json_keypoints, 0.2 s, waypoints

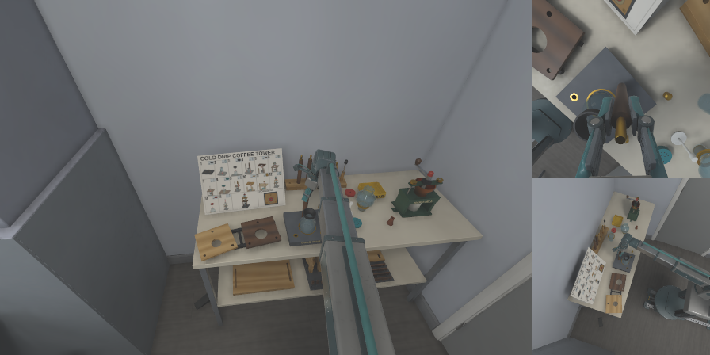R 788 -111 167, 13 16 -98, 77 -64 0, 21. Camera 39 160 921, 76 -9 -64, -11 -99 0
{"arm": {"points": [772.6, -129.7, 284.3, 772.9, -97.6, 166.9, 803.9, -123.7, 166.8]}}

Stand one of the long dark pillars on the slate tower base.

{"arm": {"points": [772.7, -129.7, 283.3, 767.1, -92.7, 165.9, 809.7, -128.6, 165.8]}}
